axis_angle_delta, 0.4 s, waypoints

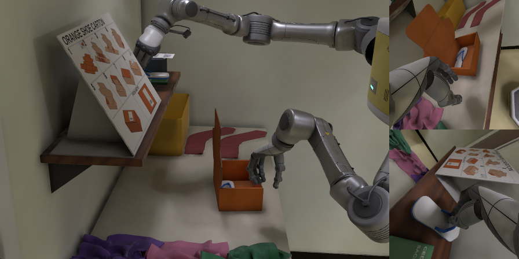R 863 -152 446, 46 -10 -88, 21 98 0, 0, tips 17 42 135, 18 59 136, 7 48 69, -11 46 61. L 451 61 158, -6 6 -100, -68 73 9, 40, tips 14 -23 134, 25 -79 135, 7 -78 135, -11 -79 132. Base. Camera 673 1338 803, 0 -94 -35, -100 -1 1

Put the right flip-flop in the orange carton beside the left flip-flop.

right position: -0.2 0.0 1.1; rotation: 0.11 0.99 -0.03 0.1; thumb: 0.2 1.5 -0.6; index: 0.2 -1.5 -0.6; middle: 0.0 0.0 -0.1; ring: 0.0 0.0 -0.1
left position: 0.0 0.0 0.0; rotation: 0.30 0.48 -0.82 0.1; gripper: 4.0; thumb: 0.0 0.0 0.0; index: 0.0 0.0 0.0; middle: 0.0 0.0 0.0; ring: 0.0 0.0 0.0
